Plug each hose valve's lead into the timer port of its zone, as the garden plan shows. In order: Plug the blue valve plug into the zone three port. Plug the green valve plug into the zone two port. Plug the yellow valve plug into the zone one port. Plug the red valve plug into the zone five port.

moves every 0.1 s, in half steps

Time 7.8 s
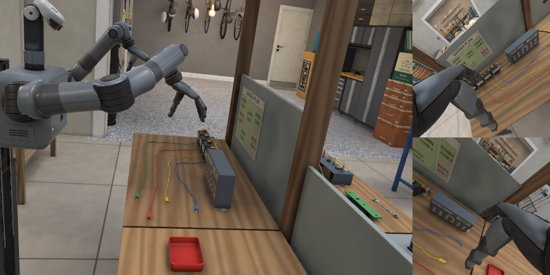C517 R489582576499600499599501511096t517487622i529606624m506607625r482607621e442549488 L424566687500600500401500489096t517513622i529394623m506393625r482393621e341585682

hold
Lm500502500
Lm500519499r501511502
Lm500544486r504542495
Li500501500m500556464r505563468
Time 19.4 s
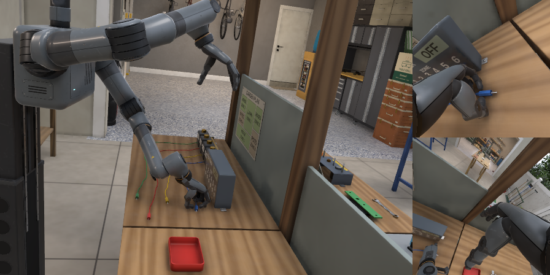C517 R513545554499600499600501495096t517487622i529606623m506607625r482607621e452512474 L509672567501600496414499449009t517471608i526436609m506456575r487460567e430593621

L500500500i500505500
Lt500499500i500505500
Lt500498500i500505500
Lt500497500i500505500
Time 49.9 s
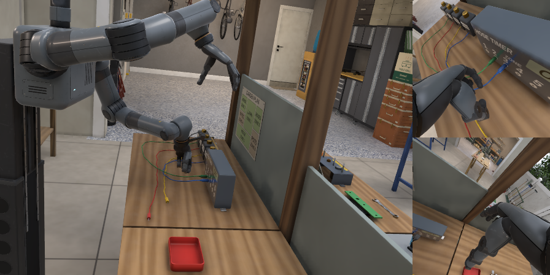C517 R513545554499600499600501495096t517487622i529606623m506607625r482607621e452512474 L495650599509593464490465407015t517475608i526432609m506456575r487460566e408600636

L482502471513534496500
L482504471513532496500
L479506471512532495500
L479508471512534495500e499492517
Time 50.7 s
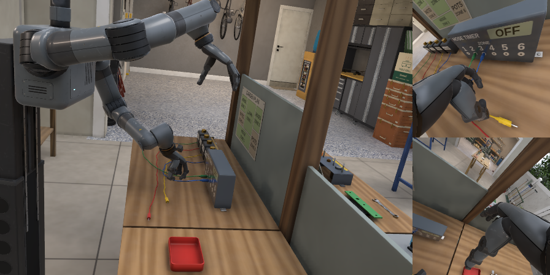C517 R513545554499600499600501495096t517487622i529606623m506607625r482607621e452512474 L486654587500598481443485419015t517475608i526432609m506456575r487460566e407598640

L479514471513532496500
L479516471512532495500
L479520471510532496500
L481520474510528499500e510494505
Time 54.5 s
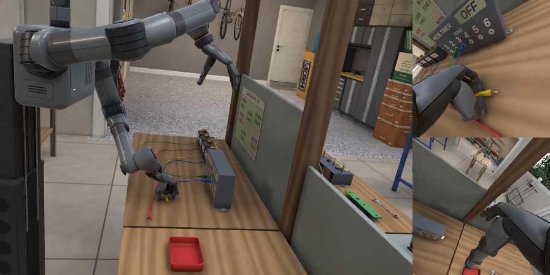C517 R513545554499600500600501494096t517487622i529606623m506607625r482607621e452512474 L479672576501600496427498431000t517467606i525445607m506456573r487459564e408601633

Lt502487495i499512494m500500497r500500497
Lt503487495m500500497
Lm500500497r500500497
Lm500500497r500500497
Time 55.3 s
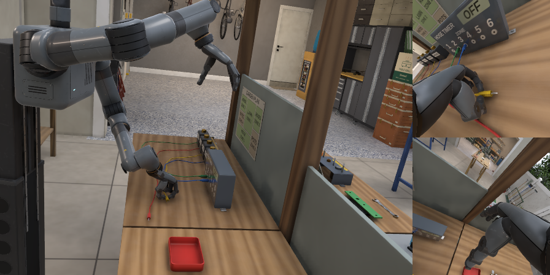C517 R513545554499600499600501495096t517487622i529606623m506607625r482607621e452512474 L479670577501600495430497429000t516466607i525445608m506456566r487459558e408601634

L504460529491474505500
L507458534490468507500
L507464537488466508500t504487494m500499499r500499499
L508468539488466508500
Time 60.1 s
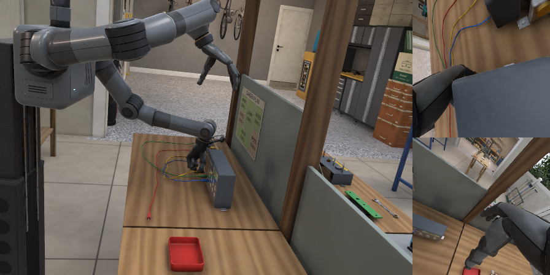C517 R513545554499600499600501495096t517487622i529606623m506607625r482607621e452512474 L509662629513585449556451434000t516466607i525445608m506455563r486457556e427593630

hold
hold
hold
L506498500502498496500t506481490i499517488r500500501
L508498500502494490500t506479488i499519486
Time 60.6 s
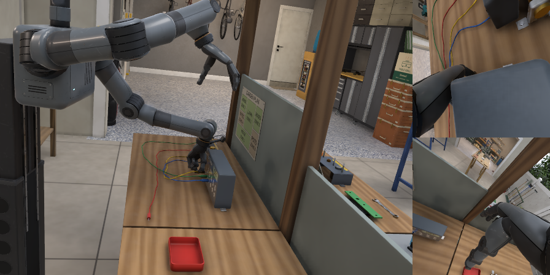C517 R513545554499600499600501495096t517487622i529606623m506607625r482607621e452512474 L510661630515585449556451434000t516466607i525445608m506455563r486457556e428593630

L508498500502492487500t506477487i498521484
L510498499504492486500
L513496499502494487500
L517494498501496489500
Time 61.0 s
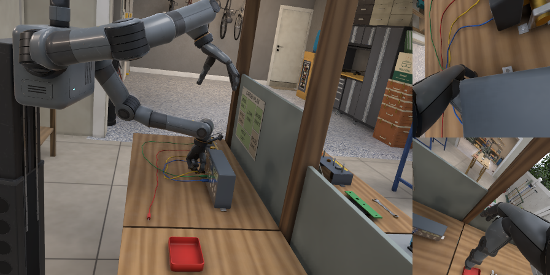C517 R512545554499600499600501495096t517487622i529606623m506607625r482607621e452512474 L511661630525584452556447436000t515464607i525445608m506455563r486457557e424595630

L520494498502496490500
L521494497502496490500
L523494495500496492500
L524492497500496492500
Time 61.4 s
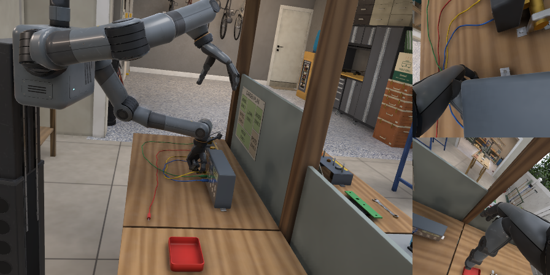C517 R512545554499600499600500495096t517487622i529606623m506607625r482607621e452512475 L513662630530583453555445438000t514463606i525444609m506455563r486457557e422596629

hold
R506502497 L521492497t507480488i498522484r500500499
R507504496
hold
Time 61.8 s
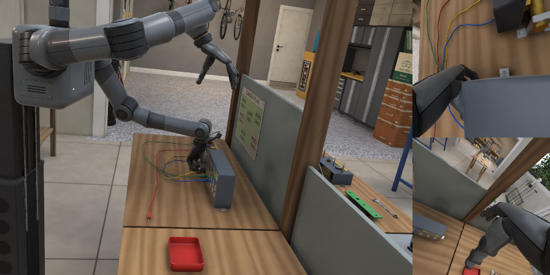C517 R512545554500600499600500495096t517487622i529606623m506607625r482607621e452512474 L513662630532583454556444439000t513462606i525444609m506455563r486457556e422596629

L520492495
L523490495502502496500
L526490496502500493500
hold
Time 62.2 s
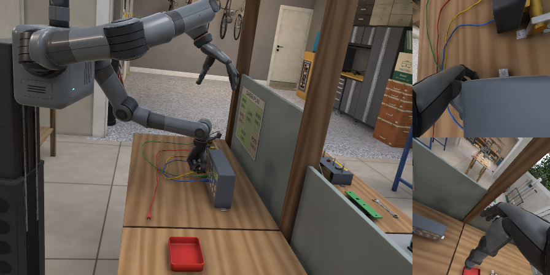C517 R512545554500600499600500495096t517487622i529606623m506607625r482607621e452512474 L514661630534582455555444439000t512461606i525444609m506455563r486457556e422596629

hold
R507502499 L517492495e501498507
L509494495e494502508
L502496496e491502505
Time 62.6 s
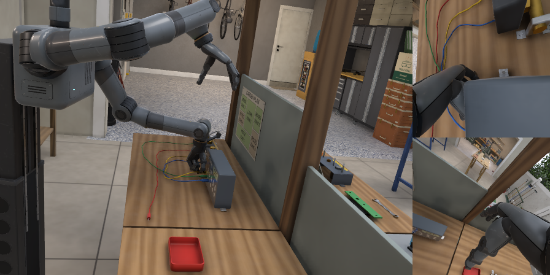C517 R512545554499600499600501495096t517487622i529606623m506607625r482607621e452512474 L513661630535582455555443439000t512462606i525444609m506455563r486457556e421597630

R503502500 L496496496500502497500
L496496496
L496498496
hold
hold
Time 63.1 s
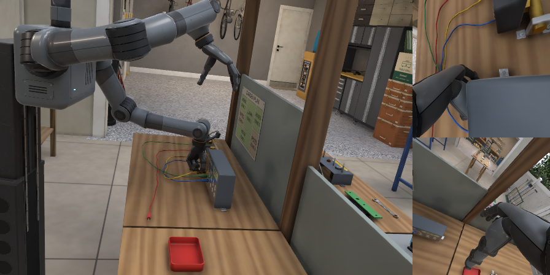C517 R513545554499600499600501494096t517487622i529606623m506607625r482607621e452512474 L513662630535582455554443438000t513462606i525444609m506455563r486457556e419597631

L499498499 B500500500
hold
hold
hold
Lt505488494i499514492
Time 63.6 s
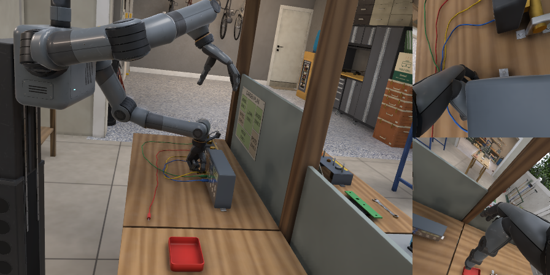C517 R513545554499600499600501494096t517487622i529606623m506607625r482607621e452512474 L513662630535582455554443438000t513462606i525444609m506455563r486457556e419597631

Lt501498499i500503499
Lt500501500i500499500
Lt500501500
Lt500501499i500499499
Lt500502499i500498499
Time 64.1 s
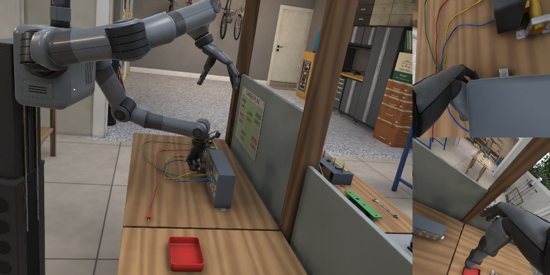C517 R513545554499600499600501494096t517487622i529606623m506607625r482607621e452512474 L513661630535582455553442438000t512465606i525441609m506455563r486457556e419597631

Lt502508500i501493499m500501503r500501503
Lt504509502i501491500m500500506r500501505
Lt504506501m500499507r500501505
Li500498500m500500506r500501505
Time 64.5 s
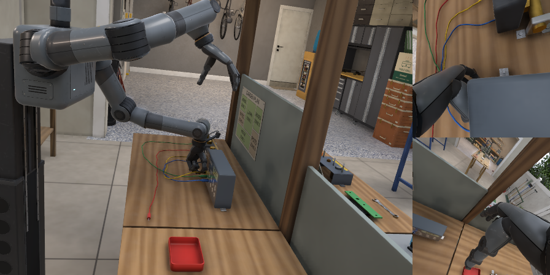C517 R513545553499600500600501494096t517487622i529606623m506607625r482607621e452512474 L513661629535582455553442438012t516473607i526433609m506455570r487459561e419597631

L497496500t502501500m500500505r500501505
L489486497i500501500m500501504r500501505
L479472489503504500500t501502500i500499500
L467460473504512499500
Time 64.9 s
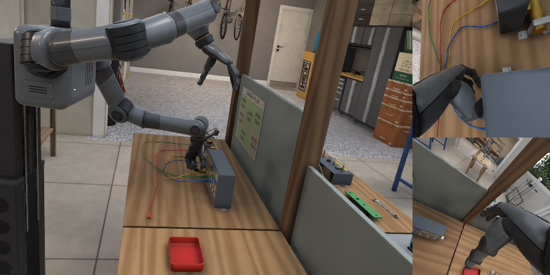C517 R513545554499600499600501494096t517487622i529606623m506607625r482607621e452512474 L510657628534582455552443436013t517474607i526433609m506456574r487460566e416598631

L460458456507520499500t500502500i500498500m500500501
L460468444511528498500
L466480439513532496500
R501500499 L473490438513532499500
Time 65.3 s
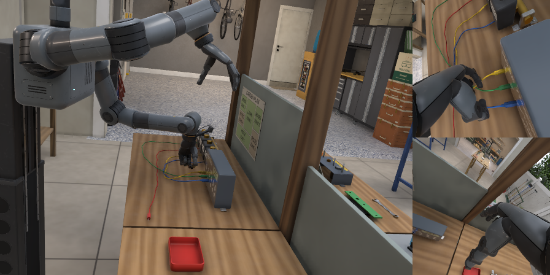C517 R513545553499600499600501494096t517487622i529606623m506607625r482607621e452512474 L501651616527585456536448422015t517475607i526432609m506456575r487460566e408601631

L476494438513532499500e487502504
L476494438511534498500
L473494438511534498500
L473494438513532496500
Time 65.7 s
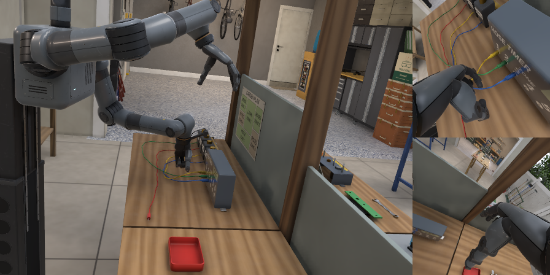C517 R513545553499600499600501494096t517487622i529606623m506607625r482607621e452512474 L495650602518589459514456411015t517475607i526432609m506456575r487460566e405602631

L473494438513532496500
L475496436511532498500
L475500436511532498500e503500500
L475500436513534496500e507498502
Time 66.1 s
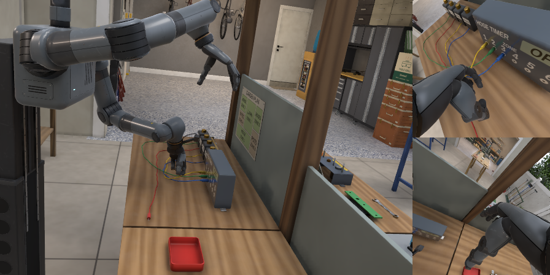C517 R513545553499600499600501494096t517487622i529606623m506607625r482607621e452512474 L489649588511593465490465407015t517475607i526432609m506456575r487460566e405603630

L475502439513534496500
L473504438511532498500
L475508436511532498500
L473510435511532498500
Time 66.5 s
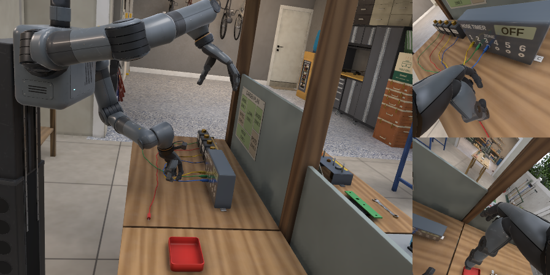C517 R513545553499600499600501494096t517487622i529606623m506607625r482607621e452512474 L483651575505596472467475409015t517475607i526432609m506456575r487460566e406603628

L472512436513532496500
L473512438513532496500e518498487
L473514438511532498500e522498486
L473514438513532499500
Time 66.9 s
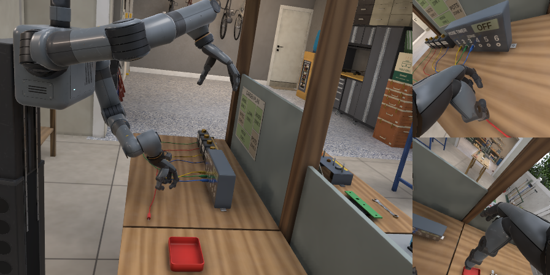C517 R513545553499600499600501494096t517487622i529606623m506607625r482607621e452512474 L477654562501598481445485418015t517475607i526432609m506456575r487460566e410602625

L473514438513532499500
L473516438511532498500
L473520441510532496500
L476522446510528496500
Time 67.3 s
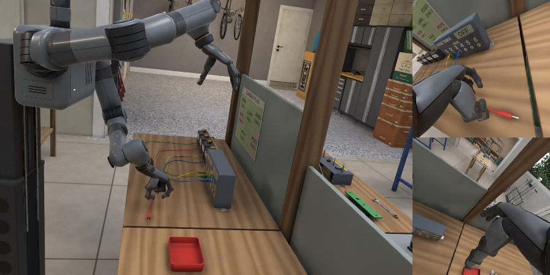C517 R513545553499600499600501494096t517487622i529606623m506607625r482607621e452512474 L472657550500599490428493431015t517475607i526432609m506456575r487460566e413603619

L478524455509522498500
L483526464507518499500
L487524474504514499500e509496483
L491518481503508500500
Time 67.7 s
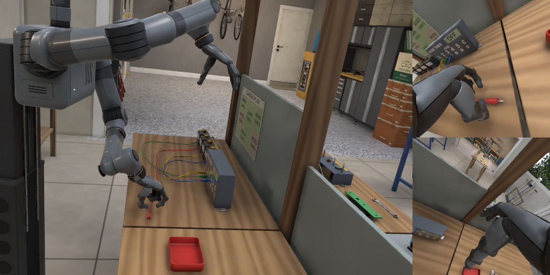C517 R513545553499600499600501494096t517487622i529606623m506607625r482607621e452512474 L468663542501600496419498442015t517475607i526432609m506456575r487460566e414602613

L496510490500504500500
hold
hold
L497510503500502500500
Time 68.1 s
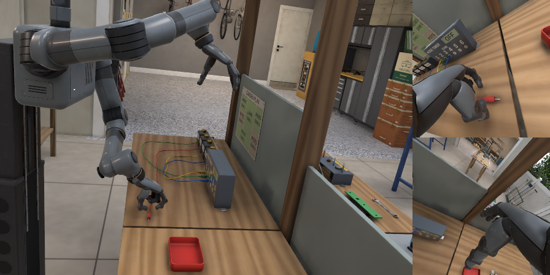C517 R513545553499600499600501494096t517487622i529606623m506607625r482607621e452512474 L467664541501600496418498443015t517475607i526432609m506456575r487460566e415602612

L494520505500506500500
L494526505
L496528501500504500500
L497524500
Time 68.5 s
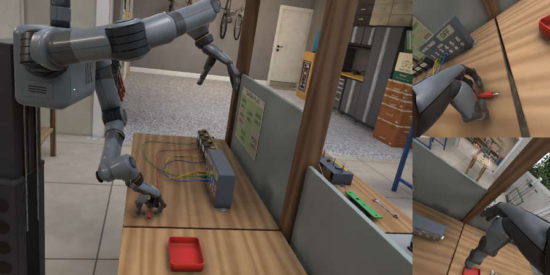C517 R513545553499600499600501494096t517487622i529606623m506607625r482607621e452512474 L466670542500600496416498446015t517475607i526432609m506456575r487460566e414602613

L499518501
L500512500
L500508500
hold
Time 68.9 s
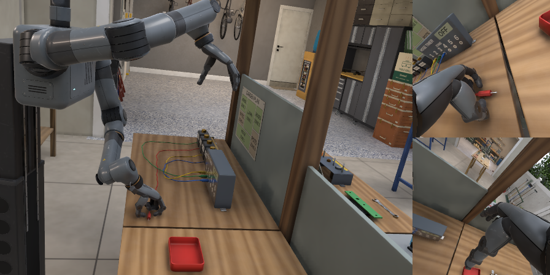C517 R513545553499600499600501494096t517487622i529606623m506607625r482607621e452512474 L466672542501600496416498446015t517475607i526432608m506456575r487460566e414602613

hold
Lt500498500i500502501
Lt500496501i500504501
hold
Lt500496500i500504500
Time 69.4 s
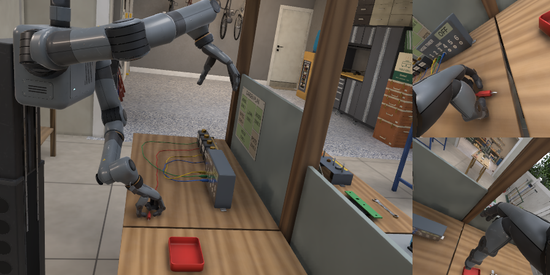C517 R513545553499600499600501494096t517487622i529606623m506607625r482607621e452512474 L466672542501600496416498446010t517472608i526435609m506456575r487460566e414603613

Li500504500
L499504501501500501500i500504500
Li500504501
Lt500498501i500504501
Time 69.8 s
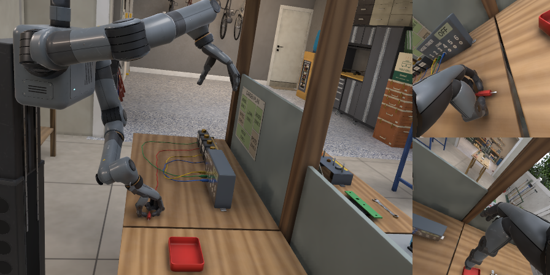C517 R513545553499600499600501494096t517487622i529606623m506607625r482607621e452512474 L466672542501600496416498446006t517470607i525440608m506456575r487460566e414603612

Lt500497501i500504501
Li500504500
Lt500497500i500505500
Lt500498499i500502499
Lt501493497i500507496m500500497r500500498
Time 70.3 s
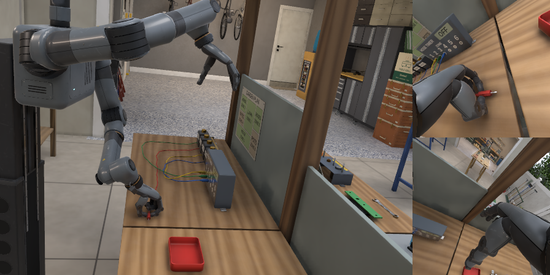C517 R513545553499600500600501494096t517487622i529606623m506607625r482607621e452512474 L466672541501600496416498446002t517468608i525443609m506456575r487460566e414603612

Lt501488494i499511493r500500497
Lt502487494i499511493m500500497
Lt502486494i499512493m500500497r500500497
Li499512494m500500497r500500497
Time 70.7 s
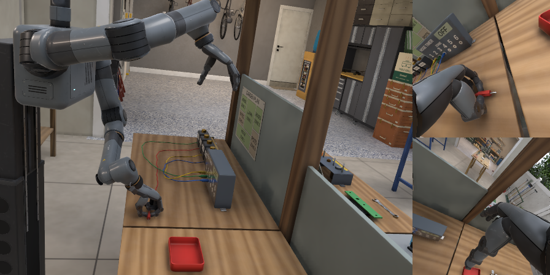C517 R513545553499600500600501494096t517487622i529606623m506607625r482607621e452512474 L466672542500600496416498446000t517466606i525445607m506456571r487460563e414603612

Lm500500497
Lm500500497r500500497
hold
L500494503499496501500i499512493m500500497r500499497
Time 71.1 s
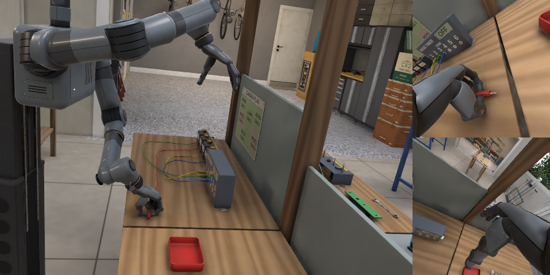C517 R513545553499600499600501494096t517487622i529606623m506607625r482607621e452512474 L466672542501600496416498446000t516466606i525445608m506456568r487460560e414603612

L504482507497490503500
L509470513496482504500t504487494m500500497r500499498
L513464520494476505500e502500509
L516464523493472507500
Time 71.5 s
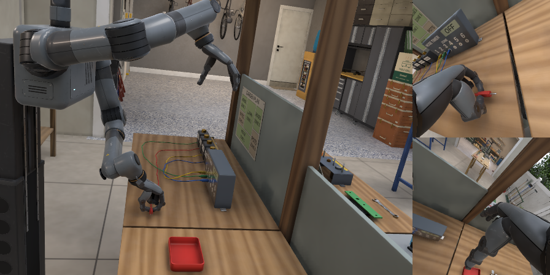C517 R513545553499600500600501494096t517487622i529606623m506607625r482607621e452512474 L468666544498600492423494436000t516466607i525445608m506456564r487458557e413603614

L519466526491468508500m500499499r500499499
L518470529491466508500
L520474528490468507500
L518478529491468508500
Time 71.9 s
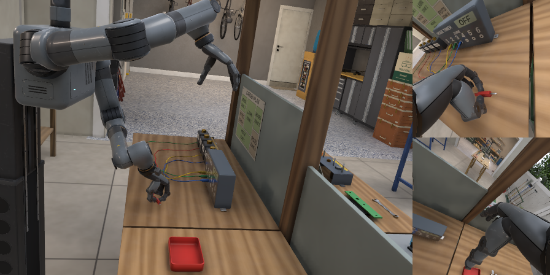C517 R513545553499600500600501494096t517487622i529606623m506607625r482607621e452512474 L472660550495599484441484420000t516466607i525445608m506455563r486458556e412603614

L518478529491468508500
L518480529491468508500
L518482529491466508500
L518484529491466508500e501498499
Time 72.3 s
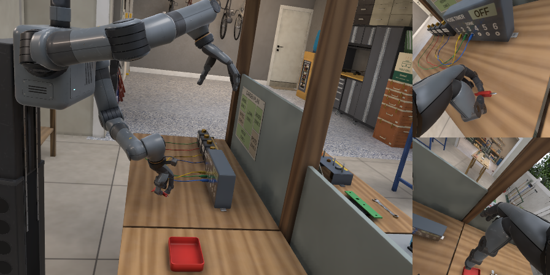C517 R513545553499600500600501494096t517487622i529606623m506607625r482607621e452512474 L476655556494597475464475410000t516466607i525445608m506455563r486458556e410604613

L520486531493468507500e512496508
L520488531493468507500e518494514
L520490531490468507500e518492516
L520492531490468507500e518492516
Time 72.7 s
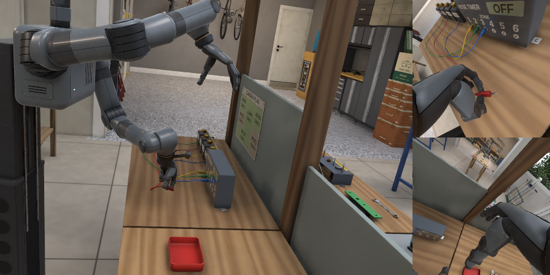C517 R513545553499600500600501494096t517487622i529606623m506607625r482607621e452512474 L480653562496594467489467406000t516466607i525445608m506455563r486458556e413603616

L520496531491468508500e518492516
L520498531491468508500e516492515
L521500532491466508500e509494510
L521504532491466508500
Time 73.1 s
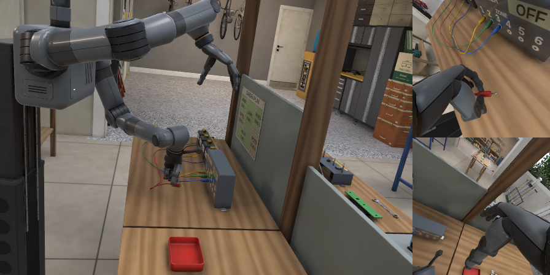C517 R513545553499600500600501494096t517487622i529606623m506607625r482607621e452512474 L484652568499592461511461409000t516466607i525445608m506455563r486458556e416601619

L520508531490468507500
L518510532490468507500
L518512532491468508500e507496507
L520516534491468508500e513492518
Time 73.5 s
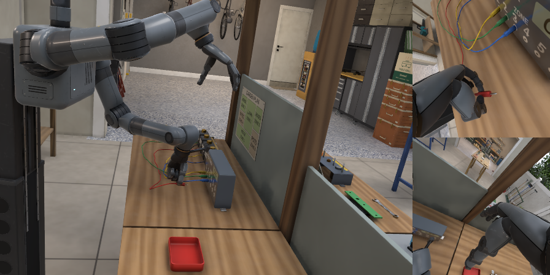C517 R513545553499600500600501494096t517487622i529606623m506607625r482607621e452512474 L490654575505588453538455419000t516466607i525445608m506455563r486458556e417601619

L520518534491470505500e512494513
L518522529491474505500
L514524525494480505500
L509520516497486503500
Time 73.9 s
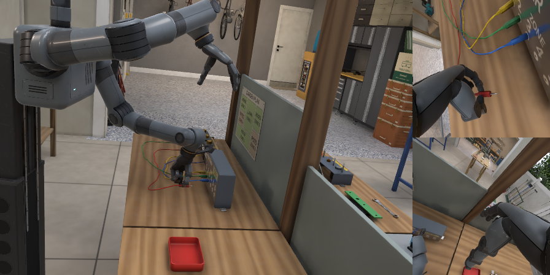C517 R513545554499600499600501494096t517487622i529606623m506607625r482607621e452512474 L494659582510586450555453431000t516466607i525445608m506455563r486458556e419600620

L507514510499492501500
L503508506
hold
hold
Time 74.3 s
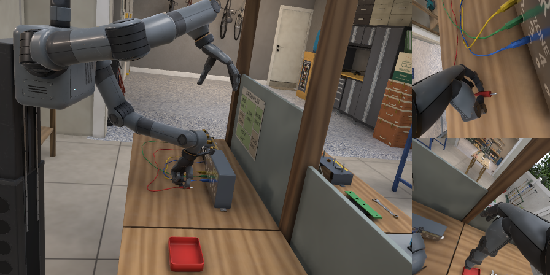C517 R513545553499600500600501494096t517487622i529606623m506607625r482607621e452512474 L495661583512585449558453434000t516466607i525445608m506455563r486458556e419600620

Lt505487494
L500500500500498500500
hold
L499500499500500500500
